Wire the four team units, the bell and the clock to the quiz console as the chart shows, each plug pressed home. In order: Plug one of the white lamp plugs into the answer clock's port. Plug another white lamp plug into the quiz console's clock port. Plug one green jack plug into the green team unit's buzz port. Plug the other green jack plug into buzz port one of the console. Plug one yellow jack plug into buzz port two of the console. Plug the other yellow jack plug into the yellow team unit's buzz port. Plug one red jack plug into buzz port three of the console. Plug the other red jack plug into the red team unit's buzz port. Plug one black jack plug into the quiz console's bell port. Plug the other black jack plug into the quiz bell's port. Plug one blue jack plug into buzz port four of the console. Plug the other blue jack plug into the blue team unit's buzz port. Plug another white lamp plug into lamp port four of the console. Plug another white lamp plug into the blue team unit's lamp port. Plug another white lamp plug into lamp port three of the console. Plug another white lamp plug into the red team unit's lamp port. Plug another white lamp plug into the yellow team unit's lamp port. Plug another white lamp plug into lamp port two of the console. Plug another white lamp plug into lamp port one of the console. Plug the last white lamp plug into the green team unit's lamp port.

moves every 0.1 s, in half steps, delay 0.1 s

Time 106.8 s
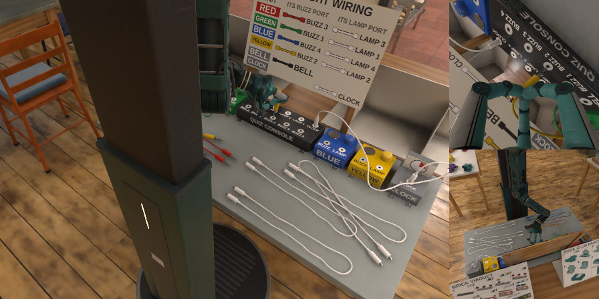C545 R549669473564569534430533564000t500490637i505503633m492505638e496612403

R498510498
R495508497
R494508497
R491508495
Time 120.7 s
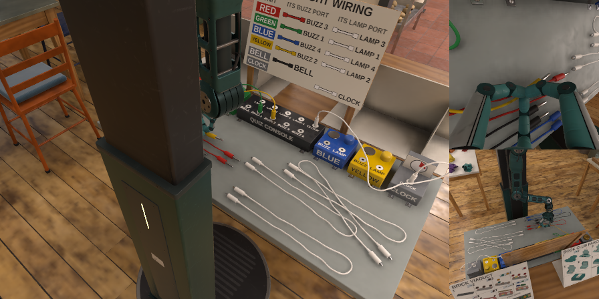C545 R488690457549586483511474404002t500495637i508505634m488507636e500612401

R561508530
R556508529t500516486i485491486m519489484
R537510519t500518485i483490484m521488482
R513514508t500519483i481489482m523487479
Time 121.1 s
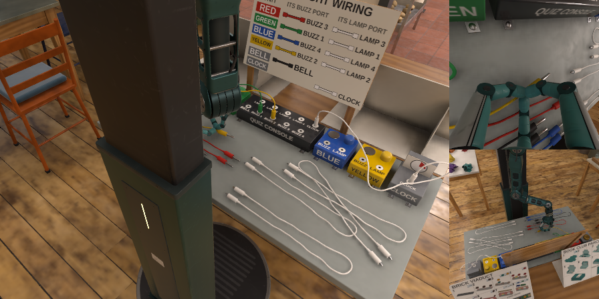C545 R499692462549586482511474404002t500495637i508505634m488507636e499612400

R500516502t500518484i482490483m521488481
R498516500t500515488i486492488m518490486
R500510500
R500504500
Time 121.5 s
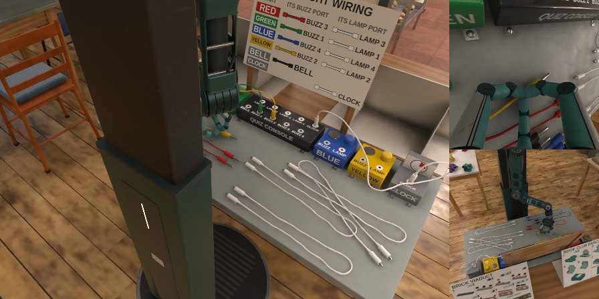C545 R501695463549585483511474404002t500496638i508505635m488507636e498612402

hold
hold
Rt500513489i488493489m516491487
Rt500502494i496498495m508495493
Rt500489499i505503500m498501498
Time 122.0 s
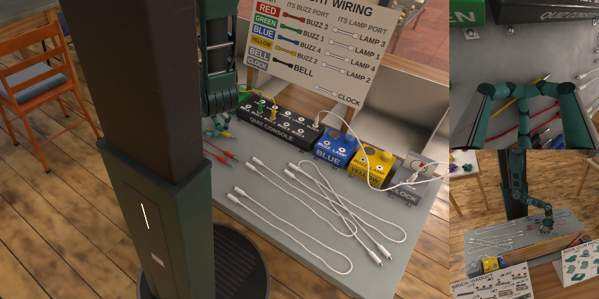C545 R500695463549585483511474404002t500496638i508505635m488507637e498612402

Rt500485499i509505502m494503500
Rt500484501i509505503m493504501
Rt500492500
Rt500498500
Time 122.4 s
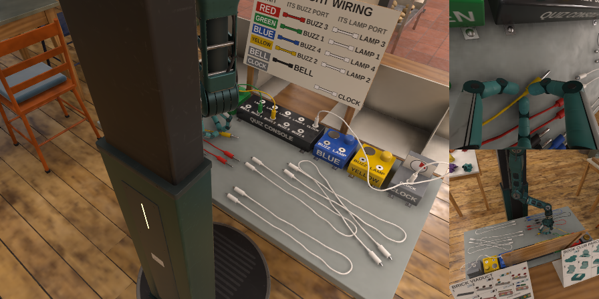C545 R501696463549586483511474404021t500480637i516509636m484509636e498612402

hold
Rt500501500
R500498500
hold
Rm501500500
R494492503
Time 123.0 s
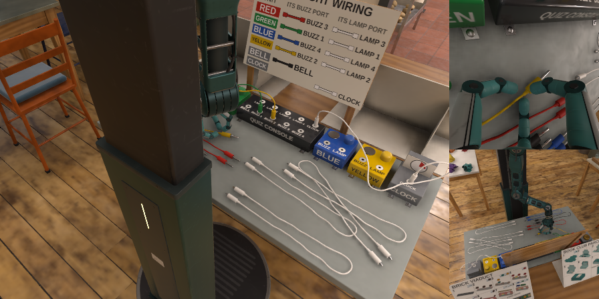C545 R501695463549586483511474404023t500480637i517510637m482510637e498612402

R485480506
R477470509
R475466510
R473464510
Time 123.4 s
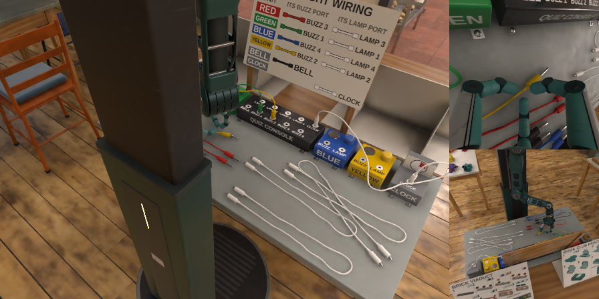C545 R498692464549586483512475404023t500480637i517510637m483510636e498612402

R473464510
R479472507
hold
hold
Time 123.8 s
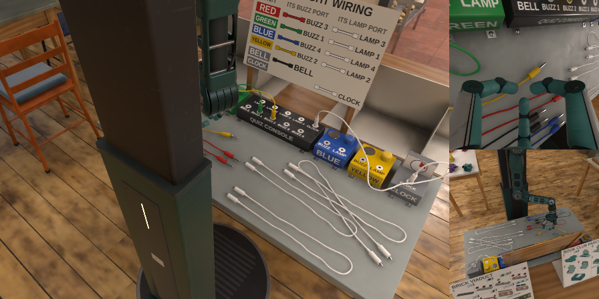C545 R493685466549586483512475404023t500480637i517510637m483510636e498612404

hold
hold
hold
R524524485500496500500
R546544469500494500500
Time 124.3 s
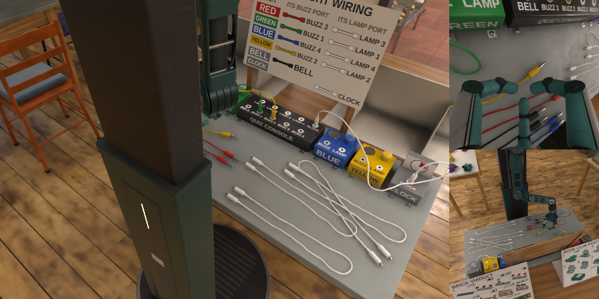C545 R493685466549586483512475404023t500480637i517510637m483510636e498612404

R548548467
R532536483
R517526494
R508518497
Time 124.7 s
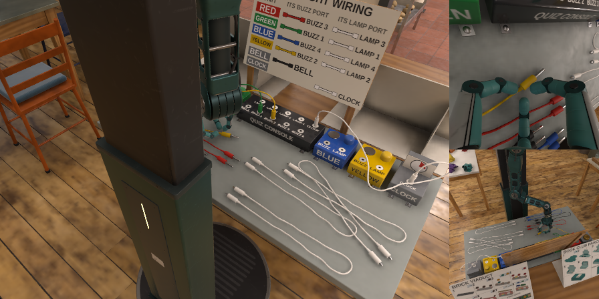C545 R501694461549585484514474404023t500480637i517510637m483510636e500612399

R502512500
hold
R500502500
hold
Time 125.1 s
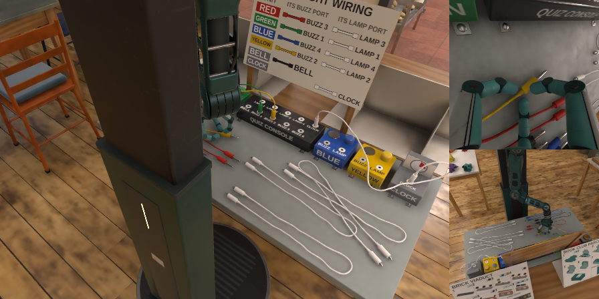C545 R502696461549586484514474404023t500480637i517510637m483510636e499612399

hold
Rt500503500i497499500m502499500
Rt500505500i496497500m504498500
R500502500
Rt500504500i495497500m504498500
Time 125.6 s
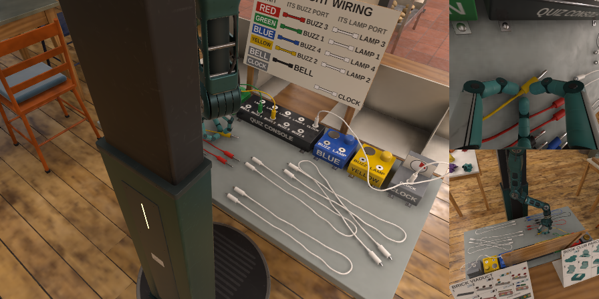C545 R502696461549586484514474404017t500483637i515509637m485508636e499612399

Rt500504500i500500499m504498500
Rt500504500i500500499m504498500
Rt500504500m504498500
Rt500499500m504497500
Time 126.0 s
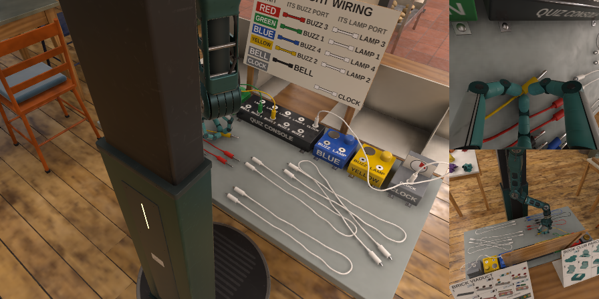C545 R502696461549586484514474404011t500487637i514508636m489506636e499612399

Rt500503497i496497497m505497496
Ri495497498
Rm504498496
Rt500504498
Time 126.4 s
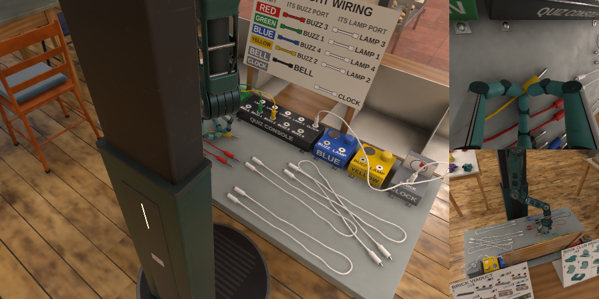C545 R502696461549586484514474404008t500488636i513507634m491505636e499612399

Ri497498499m504497496
R500500500i496498499m505497496
Rt500505497i496498498m506496495
hold
Rt500506496i496497498m508495494
hold
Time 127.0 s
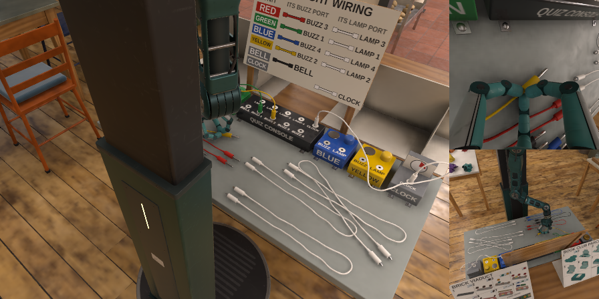C545 R502696461549585484514474404004t500489636i509505632m491505636e499612399

Rt500507496i496498499m509495493
Rt500508495m510494492
R500498500i496498498m511494492
R500494500t500509494i495497497m512493490
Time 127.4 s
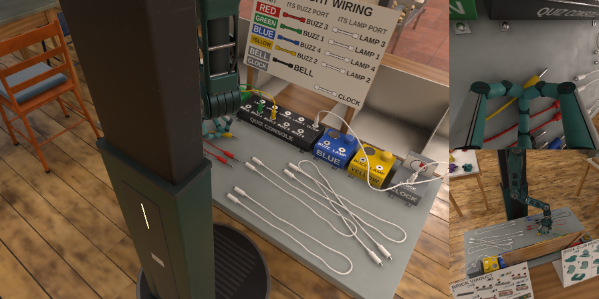C545 R502696461549586484514474404002t500490636i507504632m491505636e499612399

R500488500
R500476500t500510493i494496496m514492489
R500468500
R500476500t500511492i493496495m515491488
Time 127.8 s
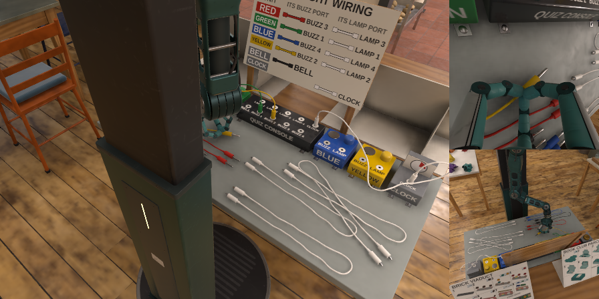C545 R502693461549586484514475404001t500490636i506504632m491505637e500612398

Rt500512491i492495494m516491486
hold
Rt500513491i491495493m517490485
Rt500514490i490494492m518490484
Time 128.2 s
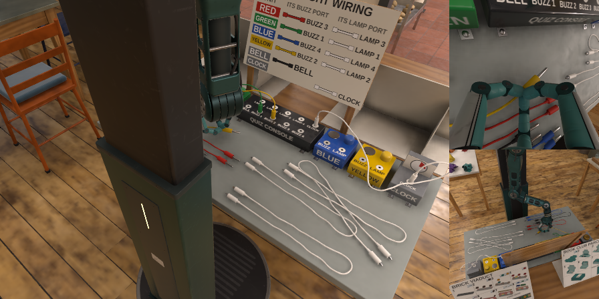C545 R502690461549586484514474404001t500490636i506503632m492505637e500612397

hold
R504496499500502500500t500515489i489494491m519489483
R520482497506514497500t500515488i488493490m520488482
R538466495512528496500t500516488i488493489m521488481
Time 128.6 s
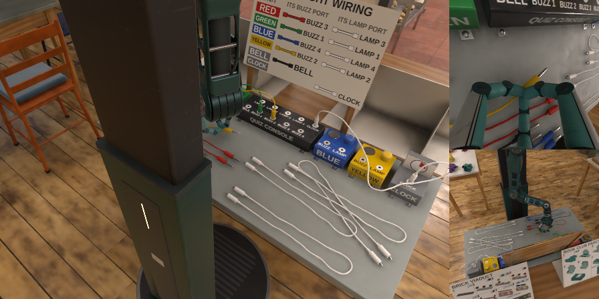C545 R502690461549586484514474404001t500491637i506503633m492505637e500612397

R547458491515536494500t500517487i487492488m521488480
R547458491515536492500t500517486i486492487m522487478
R546458494515534492500
R546458496515534492500t500518485i485491486m523487477
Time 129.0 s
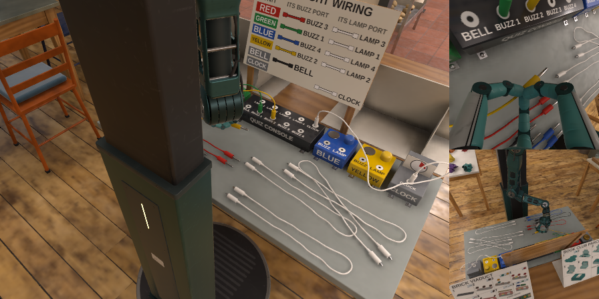C545 R510682459548586481491484402000t500491637i505503633m492505638e501611393

R548460495515536492500
R548462497515536492500t500519484i484491484m524486475
R548466499515534492500
R551468501515534492500
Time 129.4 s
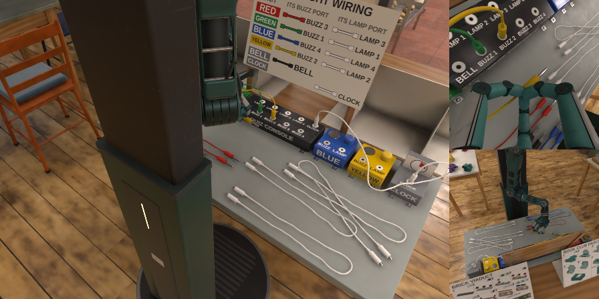C545 R520674458547586479465495406000t500491637i505503633m492505638e499611391

R553470501517534492500
R554472499517534492500
R556476496517534492500
R560478496519532491500
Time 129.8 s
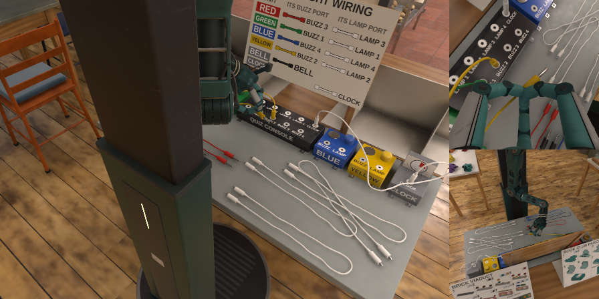C545 R531668458546586477443508418000t500491637i505503633m492505638e496611391

R564480493521532493500
R565484491523530493500
R565486489523530491500
R567488485525528490500
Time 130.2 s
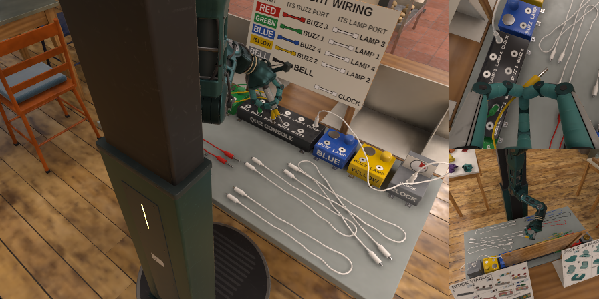C545 R544664457544587480427522436000t500491637i505503633m492505638e493611393

R568490480525528492500
R565490477527528492500
R565490475527526490500
R563490473527526490500
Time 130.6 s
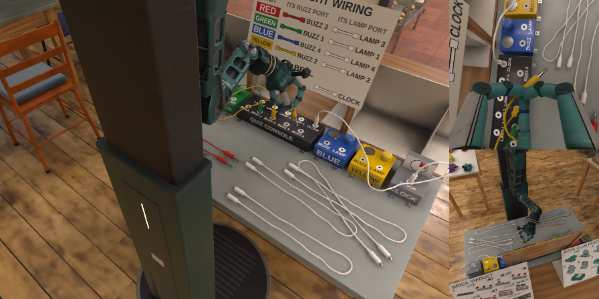C545 R558662454545588487417536458000t500491637i505503633m492505638e490611394

R563492471527526492500
R563490471529526490500
R562490469529524490500
R560490469529524490500
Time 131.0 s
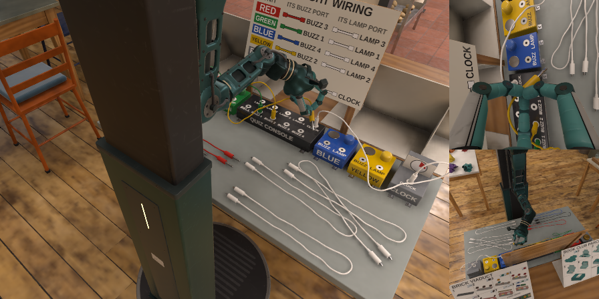C545 R572660448548587496413547482000t500491637i505503633m492505638e487611396

R560490469529526492500t500520483i483490483m525486474
R560490467529526492500
R562490467529524492500
R562490465529524490500
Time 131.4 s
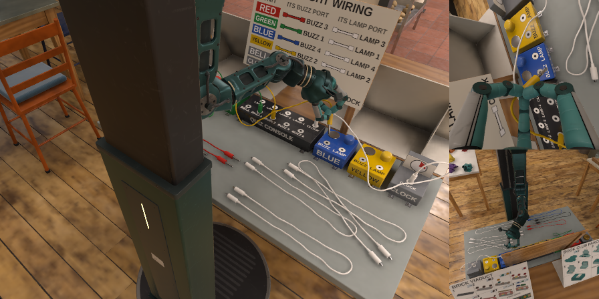C545 R585658442553585505415552509000t500491637i505503633m492505638e487612400

R562488465529524490500
R562490463529524492500
R561488461529522492500
R557490460529522490500
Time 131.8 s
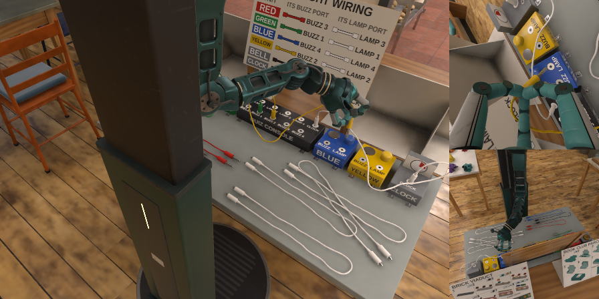C545 R598655435559579514422553534000t500491637i505503633m492505638e491612404

R547490463525518490500
R534492471519514493500
R518496483
hold
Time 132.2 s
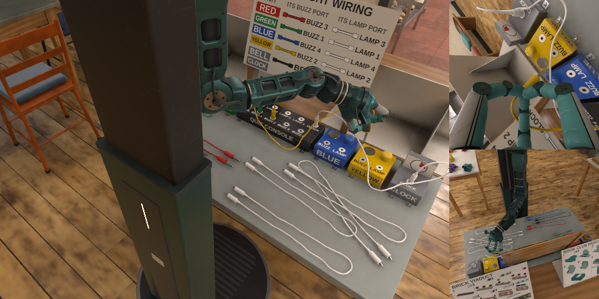C545 R608653428566573520430549553000t500491637i505503633m492505638e495612407

hold
R500500502
hold
hold
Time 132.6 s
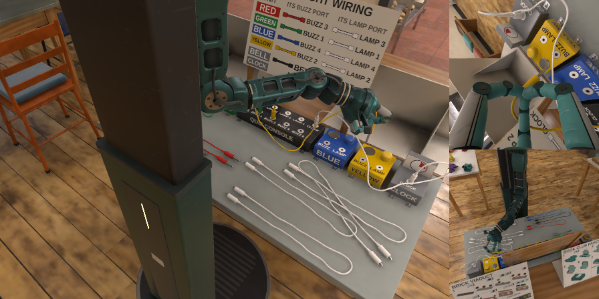C545 R609653427566572520431548554000t500491637i505503633m492505638e496612407

R500500500502500500500
hold
hold
R510508497506506501500
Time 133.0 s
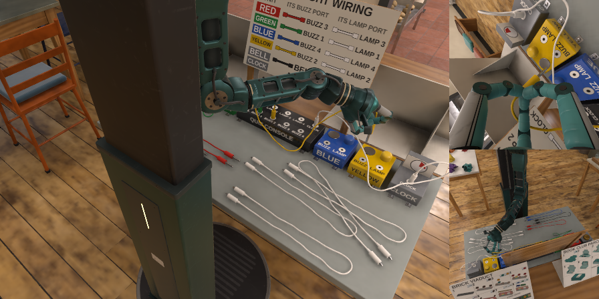C545 R609653427566572520431548554000t500491637i505503633m492505638e496612407

R519516493514512502500
R525518490519514503500
R525520490521514503500
R525520490521514503500
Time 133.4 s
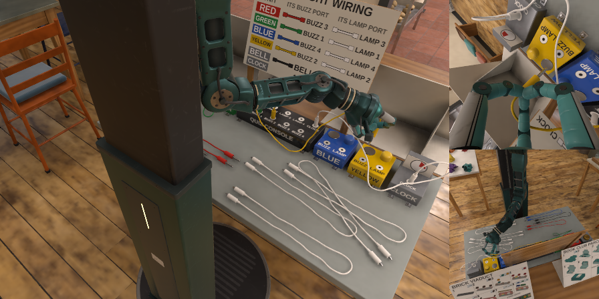C545 R613656426567571523435541564000t500491637i505503633m492505638e499612408

R521520491516514502500
R514528496510510501500
R504540499
R500546500
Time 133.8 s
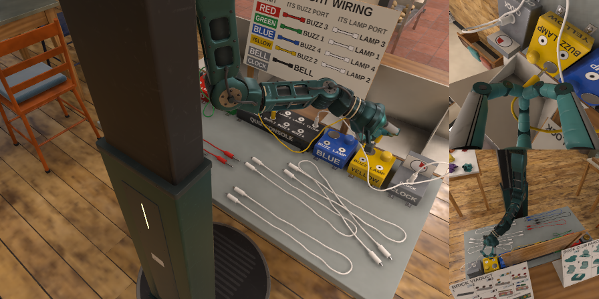C545 R617662425568569524440533573000t500491637i505503633m492505638e504612409

R498542500
R494526499
R485510496
R481502493
